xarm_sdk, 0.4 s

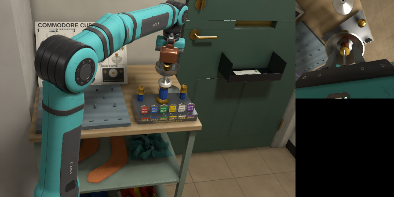R 620 -315 994, 0 0 -100, -6 -100 0, 41. Camera -502 -244 1590, 82 0 -57, 5 -100 8
arm.set_servo_cartesian([619.6, -315.2, 994.5, -179.8, -0.3, -3.4])
arm.set_gripper_position(319)

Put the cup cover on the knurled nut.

arm.set_servo_cartesian([633.3, -317.7, 1030.0, -180.2, 0.8, 0.6])
